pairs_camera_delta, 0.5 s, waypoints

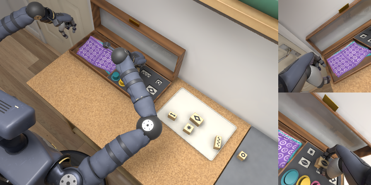R -24 -122 1201, -3 50 86, 66 -64 39, 25, tips 15 26 124, 24 66 125, 6 66 125, -10 43 56, -22 42 51. L -345 -296 1224, 5 55 83, -64 66 -40, 19, tips 15 -23 124, 15 -70 126, 6 -43 74, -10 -41 66, -21 -39 60. Base. Camera 1081, 2 -51 -86

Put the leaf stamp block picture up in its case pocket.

R: position x=-41 y=-15 z=+35 rotation rx=+0.2 ry=-0.4 rz=-1.4 grip=-15 thumb thumb_x=+2 thumb_y=+18 thumb_z=-5 index index_x=-1 index_y=-10 index_z=-3 middle middle_x=-1 middle_y=-9 middle_z=-3 ring ring_x=+0 ring_y=+0 ring_z=+0 little little_x=+1 little_y=-1 little_z=+1 | L: position x=+0 y=+0 z=+0 grip=-1 thumb thumb_x=+0 thumb_y=-1 thumb_z=+0 index index_x=+0 index_y=+0 index_z=+0 middle middle_x=+0 middle_y=+0 middle_z=+0 ring ring_x=+0 ring_y=+0 ring_z=+0 little little_x=+0 little_y=+0 little_z=+0 | base forward=+0 left=+0 turn_left=+0.0
